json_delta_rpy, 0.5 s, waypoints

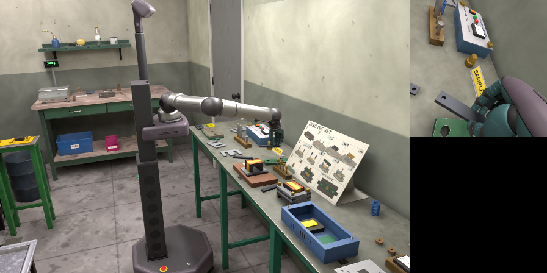R 611 -182 963, -3 2 -100, 58 82 0, 15, tips 16 30 124, 20 60 126, 4 60 125, -12 60 121, -28 56 109. Base. Camera -168 -1754 1625, 22 92 -33, 97 -25 -4

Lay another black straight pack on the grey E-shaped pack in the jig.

{"arm": {"position": {"x": -85.3, "y": -50.3, "z": 0.0}, "rotation": {"roll": 0.2, "pitch": 0.2, "yaw": 25.2}, "grip": 0.01, "thumb": {"thumb_x": 0.5, "thumb_y": 20.0, "thumb_z": -6.6}, "index": {"index_x": -0.2, "index_y": -14.5, "index_z": -5.5}, "middle": {"middle_x": 0.5, "middle_y": -4.4, "middle_z": -2.1}, "ring": {"ring_x": 0.0, "ring_y": 0.0, "ring_z": 1.0}, "little": {"little_x": 0.1, "little_y": 0.0, "little_z": 0.0}}, "base": {"forward": 0.0, "left": -0.4, "turn_left": 0.0}}
